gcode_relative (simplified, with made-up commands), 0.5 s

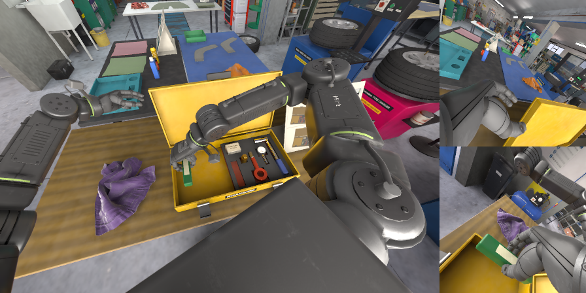R 377 -65 978, 1 0 -100, 37 93 1, 22, tips 12 21 104, 21 55 106, 6 56 105, -9 36 47, -18 35 43. L 640 -24 1088, -32 -88 -34, -95 28 17, 38, tips 13 -14 104, 20 -64 105, 5 -65 105, -8 -34 55, -18 -33 50. Base. Head -31 54. Camera 118 -39 1413, 50 -31 -81, -52 -85 0

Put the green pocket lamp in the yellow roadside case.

T1 G91 G1 X-38.0 Y-127.1 Z-28.6 A0.1 B0.1 C1.5 S6.9
T2 G91 G1 X-0.2 Y-0.9 Z0.1 A0.0 B0.0 C0.0 S37.7
